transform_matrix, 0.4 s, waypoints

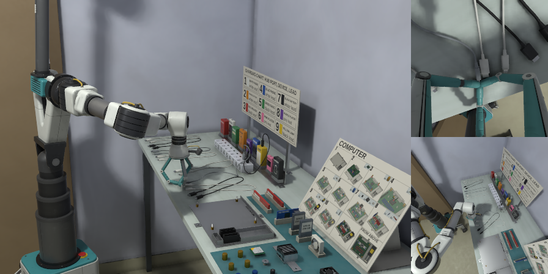R 386 -405 -22, 0 0 -100, -96 -29 0, 0, tips 0 -5 166, 6 4 167, -4 3 166. Base. Camera -619 -1906 796, 57 76 -31, 80 -60 1
matrix: 0.292 -0.956 0.000 0.386 -0.956 -0.292 0.004 -0.405 -0.004 -0.001 -1.000 -0.022; gripper: 0.000; thumb: 0.000 -0.005 0.166; index: 0.006 0.004 0.167; middle: -0.004 0.003 0.166
base: 0.000 0.000 0.000

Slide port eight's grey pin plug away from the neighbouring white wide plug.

matrix: 0.317 -0.948 -0.001 0.388 -0.948 -0.317 0.004 -0.401 -0.004 -0.001 -1.000 -0.021; thumb: 0.000 -0.002 0.165; index: 0.001 0.001 0.164; middle: -0.001 0.001 0.164
